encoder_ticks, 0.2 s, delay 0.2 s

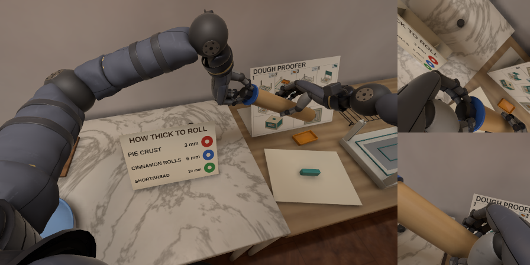R joints 97 39 -116 84 -45 14 173, 649 -80 239, -1 54 -84, 88 41 25, 41, tips 15 17 124, 21 74 125, 4 74 125, -12 75 121, -27 72 109. L joints 77 33 -65 105 -109 87 -1, 576 40 318, 45 -74 -49, 4 -54 84, 24, tips 15 -27 124, 23 -65 125, 6 -68 125, -10 -43 56, -22 -42 51. Torso joints 812. Base. Camera 124 24 659, 61 20 -77, 31 -95 0
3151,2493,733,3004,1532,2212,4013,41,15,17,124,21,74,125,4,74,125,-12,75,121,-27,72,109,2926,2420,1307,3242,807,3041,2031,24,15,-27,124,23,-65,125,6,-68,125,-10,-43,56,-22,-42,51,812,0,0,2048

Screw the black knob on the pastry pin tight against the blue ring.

3156,2493,728,3006,1532,2211,4017,27,17,60,108,20,52,119,5,60,120,-12,68,120,-27,69,109,2938,2475,1186,3395,494,2950,1846,25,15,-26,124,24,-66,125,6,-69,126,-10,-44,56,-21,-42,51,812,0,0,2048
